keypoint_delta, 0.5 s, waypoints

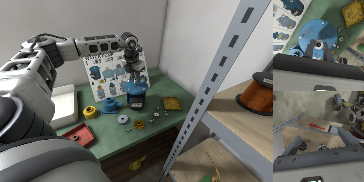R 338 472 -394, 0 100 0, -78 0 63, 110. L -4 325 503, 13 98 15, 74 0 -67, 26. Base. Head 39 39. Camera 518, 0 63 78, 100 0 0

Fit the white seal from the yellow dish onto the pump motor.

L500528500481500517519500483 B500500500
